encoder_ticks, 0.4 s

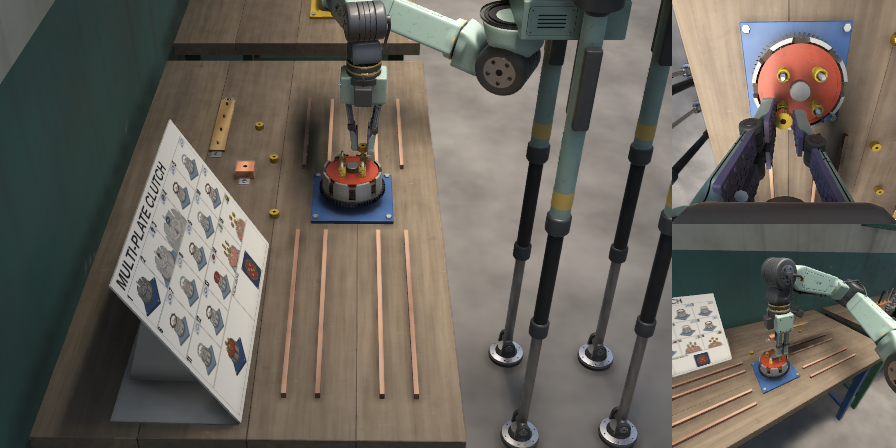R joints 26 102 -65 121 -67 104 -169, 525 221 126, 1 0 -100, 100 -2 1, 17. Torso joints 582. Base. Camera 535 1714 1052, 2 -80 -60, -100 -2 -1
2346,3212,1303,3422,1289,3230,126,17,582,0,0,2048

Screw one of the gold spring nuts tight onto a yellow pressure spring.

2348,3205,1295,3430,1281,3224,128,9,582,0,0,2048
